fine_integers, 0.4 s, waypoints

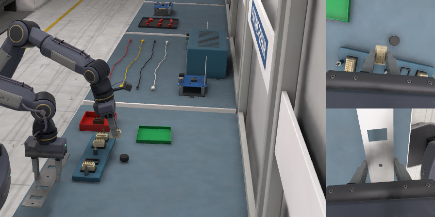R 342 -298 90, 0 0 -100, -98 22 0, 53. L 552 -6 99, 26 -1 -97, -8 -100 -1, 23. Camera 470 -1727 886, 13 92 -38, 99 -13 3
34167,-29776,9004,-19650,24449,-27,5345,55168,-626,9856,31073,-1193,4145,2284

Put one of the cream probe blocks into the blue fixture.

34140,-29748,9005,-19761,24423,57,4351,48791,-6841,9356,30726,-3241,4030,0
